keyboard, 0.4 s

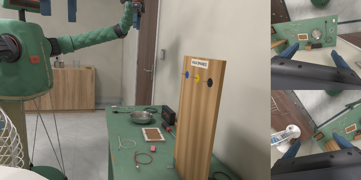R -192 -68 508, 0 100 0, 16 0 99, 110. L 2 -105 1139, 0 100 0, 16 0 99, 110. Camera 477, 1 23 97, 100 -5 0

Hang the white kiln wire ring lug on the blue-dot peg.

R> d10 f28 w26 x26
